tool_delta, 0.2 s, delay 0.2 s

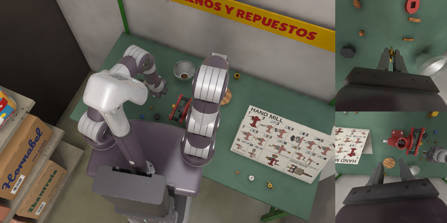R 137 1134 586, 0 100 0, -98 0 18, 43. L -89 1445 752, 13 97 20, 44 -24 86, 17. Base. Camera 1515, -4 91 41, 100 4 0

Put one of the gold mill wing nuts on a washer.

R500500500500500500500 L484505468471464528483 B500500500
